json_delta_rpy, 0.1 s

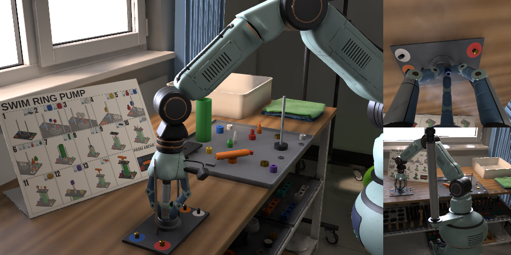R 460 307 49, 3 10 -99, 69 71 9, 17, tips 0 -15 145, 15 9 146, -15 8 146. Base. Camera 119 1156 565, 30 -90 -32, -95 -31 0

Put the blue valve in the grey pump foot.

{"arm": {"position": {"x": 0.2, "y": -0.5, "z": 4.7}, "grip": 0.13, "thumb": {"thumb_x": 0.0, "thumb_y": -1.7, "thumb_z": 0.1}, "index": {"index_x": 1.3, "index_y": 0.9, "index_z": -0.6}}}
